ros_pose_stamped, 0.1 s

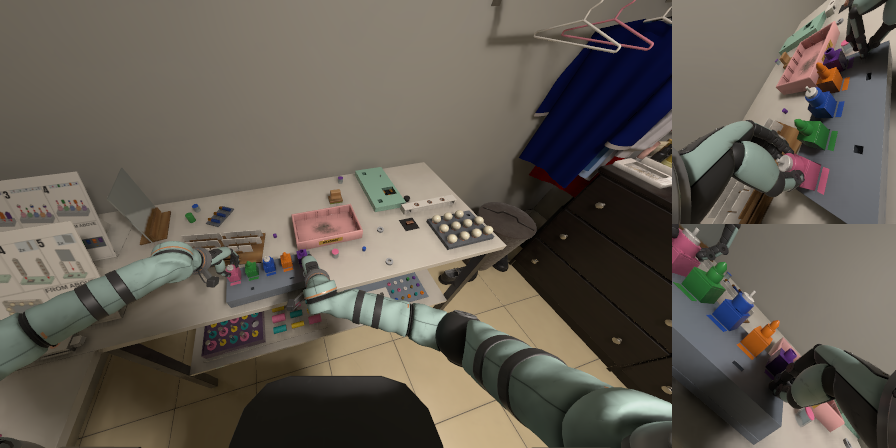R 467 88 55, 36 10 -93, 89 25 38, 0, tips 12 40 103, 20 41 105, 5 43 105. L 448 318 88, 0 1 -100, -97 25 1, 19, tips 16 -24 104, 20 -57 105, 5 -56 105. Base. Head 0 45. Camera 92 2 674, 68 0 -73, 0 -100 0
right_pose: {position: {x: 0.4668, y: 0.0882, z: 0.0545}, orientation: {x: 0.595, y: 0.781, z: 0.154, w: 0.115}}
right_gripper: {position: 0.0000}
right_thumb: {thumb_x: 0.0120, thumb_y: 0.0400, thumb_z: 0.1026}
right_index: {index_x: 0.0202, index_y: 0.0413, index_z: 0.1053}
right_middle: {middle_x: 0.0049, middle_y: 0.0432, middle_z: 0.1054}
left_pose: {position: {x: 0.4478, y: 0.3181, z: 0.0881}, orientation: {x: -0.612, y: 0.791, z: 0.004, w: 0.001}}
left_gripper: {position: 0.0194}
left_thumb: {thumb_x: 0.0158, thumb_y: -0.0241, thumb_z: 0.1041}
left_index: {index_x: 0.0202, index_y: -0.0566, index_z: 0.1051}
left_middle: {middle_x: 0.0046, middle_y: -0.0557, middle_z: 0.1051}
base: {forward: 0.0000, left: 0.0000, turn_left: 0.000}
head: {pan: 0.001, tilt: 0.786}

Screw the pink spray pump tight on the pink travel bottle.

right_pose: {position: {x: 0.4675, y: 0.0874, z: 0.0510}, orientation: {x: 0.595, y: 0.781, z: 0.152, w: 0.114}}
right_thumb: {thumb_x: 0.0128, thumb_y: 0.0409, thumb_z: 0.1024}
right_index: {index_x: 0.0193, index_y: 0.0388, index_z: 0.1046}
right_middle: {middle_x: 0.0047, middle_y: 0.0391, middle_z: 0.1036}
left_pose: {position: {x: 0.4476, y: 0.3190, z: 0.0874}, orientation: {x: -0.473, y: 0.881, z: 0.007, w: -0.002}}
left_gripper: {position: 0.0035}
left_thumb: {thumb_x: 0.0097, thumb_y: -0.0361, thumb_z: 0.1009}
left_index: {index_x: 0.0192, index_y: -0.0490, index_z: 0.1030}
left_middle: {middle_x: 0.0051, middle_y: -0.0504, middle_z: 0.1032}
base: {forward: 0.0000, left: -0.0001, turn_left: 0.000}
